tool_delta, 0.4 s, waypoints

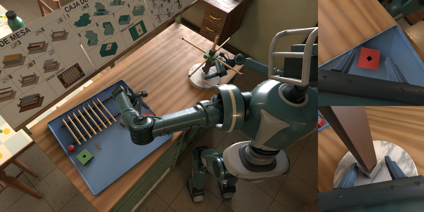R 327 1057 920, -85 52 -6, -7 0 100, 67. L -19 1026 603, 58 82 -3, -5 0 -100, 72. Base. Camera 1916, 4 84 54, 100 -4 0

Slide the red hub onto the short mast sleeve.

R475498510500493499500 L483499527500501499500 B500500500
